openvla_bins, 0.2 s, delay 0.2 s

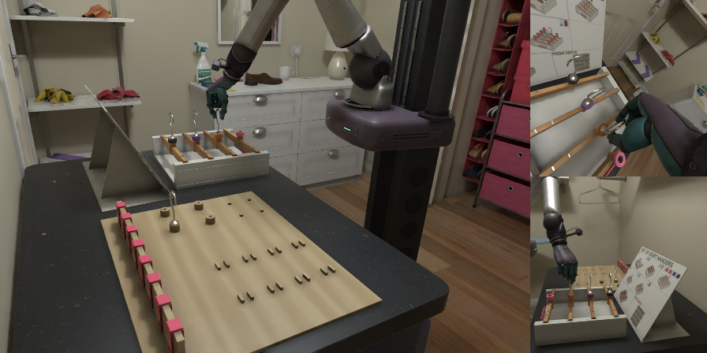R -157 -207 1314, 3 94 33, -81 -17 56, 9, tips 19 30 124, 15 65 125, 6 43 74, -10 40 66, -21 39 60. Base. Camera 1223, 3 -93 -37

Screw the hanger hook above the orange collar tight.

128 120 124 130 75 106 36 127 126 128 128 128 128 128 128 128 128 128 128 128 128 128 128 128 128
